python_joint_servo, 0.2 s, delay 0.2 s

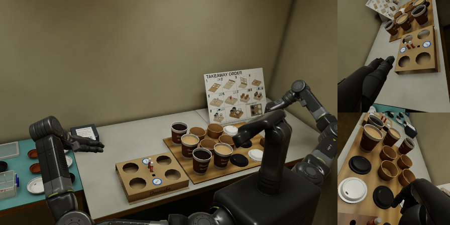R joints 110 78 -88 60 121 -95 -71, 440 -554 151, 0 1 -100, 51 86 1, 18, tips 15 24 124, 15 70 125, 6 44 74, -10 40 66, -22 39 60. L joints 98 63 -58 71 110 -98 -48, 501 397 221, 0 0 -100, -43 90 0, 30, tips 56 -104 75, 26 -143 96, 4 -153 102, -18 -145 97, -40 -123 85. Torso joints 223. Base. Camera -311 611 933, 70 -49 -51, -54 -84 7
right.servo_j([1.924, 1.360, -1.536, 1.045, 2.114, -1.653, -1.246])
right.gripper.move(0.018)
right.move_thumb(0.015, 0.024, 0.124)
right.move_index(0.015, 0.070, 0.125)
right.move_middle(0.006, 0.044, 0.074)
right.move_ring(-0.010, 0.040, 0.066)
right.move_little(-0.022, 0.039, 0.060)
left.servo_j([1.704, 1.092, -1.017, 1.245, 1.925, -1.716, -0.829])
left.gripper.move(0.030)
left.move_thumb(0.056, -0.104, 0.075)
left.move_index(0.026, -0.143, 0.096)
left.move_middle(0.004, -0.153, 0.102)
left.move_ring(-0.018, -0.145, 0.097)
left.move_little(-0.040, -0.123, 0.085)
torso.move(0.223)
base.move(0.000, 0.000, 0.000)

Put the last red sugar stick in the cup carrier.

right.servo_j([1.905, 1.364, -1.540, 1.042, 2.115, -1.638, -1.263])
right.move_little(-0.021, 0.039, 0.060)
left.servo_j([1.702, 1.091, -1.017, 1.244, 1.925, -1.715, -0.830])
left.gripper.move(0.029)
left.move_thumb(0.055, -0.104, 0.075)
